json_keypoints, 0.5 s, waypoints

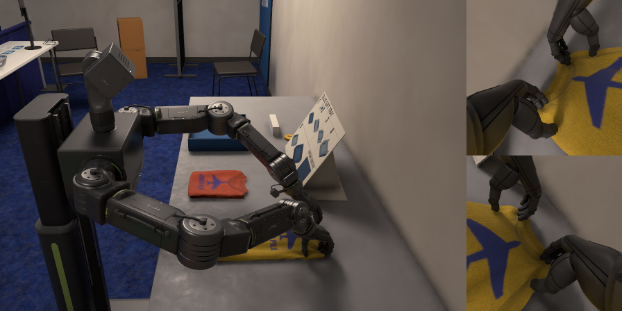R 649 -143 14, 1 0 -100, 91 42 1, 38, tips 13 14 105, 18 64 106, 4 64 105, -11 65 102, -23 67 92. L 649 -12 15, 0 0 -100, -91 42 0, 38, tips 12 -14 104, 18 -65 105, 3 -64 105, -10 -65 102, -23 -67 92. Base. Camera 385 -1058 808, 3 89 -46, 100 -3 1
{"right": {"points": [647.7, -143.3, 134.3, 622.8, -155.5, 14.0, 675.2, -131.2, 14.6], "thumb": [12.6, 13.8, 104.7], "index": [17.7, 64.3, 105.7], "middle": [3.5, 64.1, 105.0], "ring": [-10.5, 65.1, 101.8], "little": [-23.0, 66.7, 92.1]}, "left": {"points": [648.9, -12.3, 134.6, 622.6, -0.2, 14.6, 674.8, -24.6, 14.6], "thumb": [12.2, -14.2, 104.4], "index": [17.8, -64.7, 105.4], "middle": [3.4, -64.3, 105.3], "ring": [-10.4, -64.8, 102.2], "little": [-22.8, -66.5, 91.7]}, "base": [0.0, 0.0, 0.000]}

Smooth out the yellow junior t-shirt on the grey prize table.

{"right": {"points": [644.3, -142.9, 129.7, 625.3, -152.2, 9.7, 663.8, -134.3, 9.7], "thumb": [12.2, 22.8, 105.1], "index": [17.8, 56.0, 105.7], "middle": [3.1, 57.2, 105.3], "ring": [-10.5, 59.2, 101.8], "little": [-22.9, 61.6, 92.0]}, "left": {"points": [645.6, -12.2, 131.0, 625.2, -3.0, 11.0, 665.2, -21.7, 10.9], "thumb": [12.3, -20.6, 104.8], "index": [17.8, -56.1, 105.5], "middle": [3.4, -56.9, 105.3], "ring": [-10.4, -57.3, 102.2], "little": [-22.7, -58.9, 91.7]}, "base": [0.0, 0.0, 0.001]}
